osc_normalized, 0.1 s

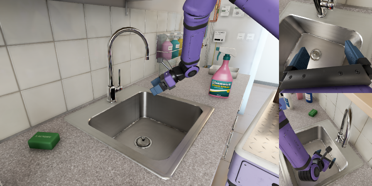R 228 -703 994, 51 -64 -57, -78 -62 -1, 94. Camera 821 -221 1298, -65 -64 -40, -71 71 1

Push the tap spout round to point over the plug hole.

[-0.057, -0.044, 0.129, -0.008, -0.003, 0.027, -1.00]
